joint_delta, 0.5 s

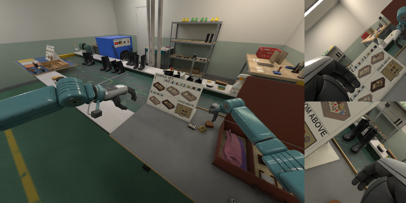R joints 48 35 -26 62 30 -59 20, 631 -418 98, 5 -1 -100, 97 -25 5, 63, tips 15 8 125, 21 86 126, 4 86 125. L joints 81 55 -74 120 59 -42 31, 501 108 315, 31 -28 -91, -66 62 -42, 41, tips 15 -19 124, 21 -75 125, 4 -75 125. Torso joints 410. Base. Head 0 37. Camera 124 0 610, 80 0 -60, 0 -100 0

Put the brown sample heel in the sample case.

R494495532523486476490501t500500500i500499500m500500500 L460492571508509460478501t500499500i500501500m500500500 T481 B500500500 E500500
